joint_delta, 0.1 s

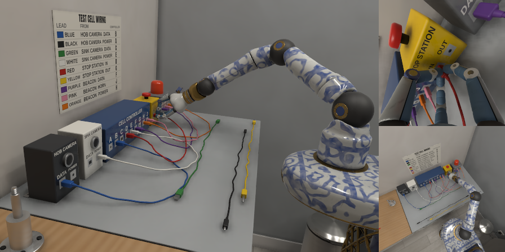R joints 49 61 40 79 37 1 99, 764 -233 52, 82 3 -58, -58 -1 -82, 5, tips 0 -6 141, 12 4 144, -13 4 144. Torso joints 525. Base. Camera 318 974 433, 23 -92 -32, -96 -26 7

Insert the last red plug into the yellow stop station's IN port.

R501501502500499499499495t500500499i500501500m500501500 B500500500
